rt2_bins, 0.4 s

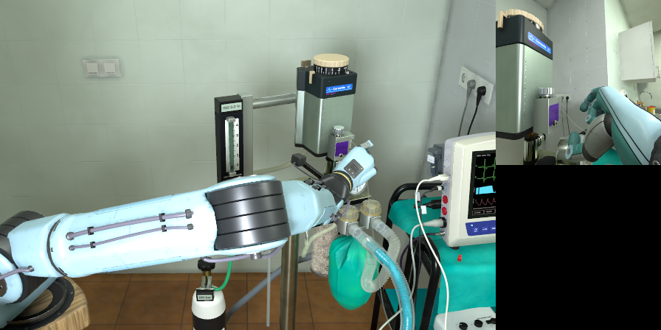R 944 -229 1253, 76 49 -43, 63 -38 68, 25, tips 16 19 107, 16 75 108, 6 43 74, -10 40 66, -22 39 59. Camera -8 -804 1767, 64 63 -44, 70 -71 0

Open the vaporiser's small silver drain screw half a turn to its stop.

0 108 99 139 147 171 130 177 129 128 128 128 128 128 128 128 128 128 128 128 128 128 128
